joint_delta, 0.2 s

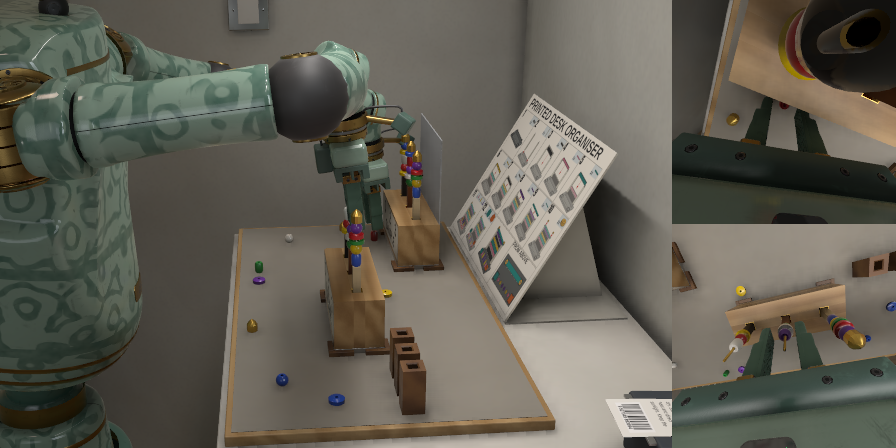R joints 106 8 -97 94 120 -99 116, 467 25 981, 12 0 -99, 1 -100 0, 27. L joints 67 56 -66 91 98 -99 73, 532 361 857, 12 3 -99, 18 -98 -1, 29. Torso joints 301. Camera 348 -1192 1412, 7 94 -34, 100 -8 -1

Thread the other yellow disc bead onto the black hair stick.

R525485512456543477478500 L500500500500500501499500
